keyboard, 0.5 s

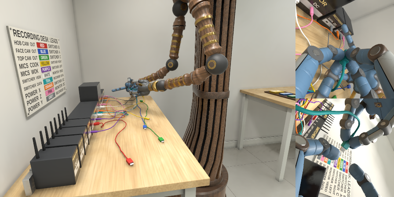R -157 275 1420, -8 -7 -99, -13 -99 8, 29, tips 0 -25 163, 146 0 157, 0 24 163, -146 0 157. L -139 270 1361, -83 16 53, -32 -92 -22, 13, tips 0 16 178, 14 0 177, -1 -16 178, -13 1 176. Base. Camera 436, -1 25 97, 100 3 0

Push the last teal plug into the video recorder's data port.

R> a2 r2 s15 i7 q1 l1 L> x13
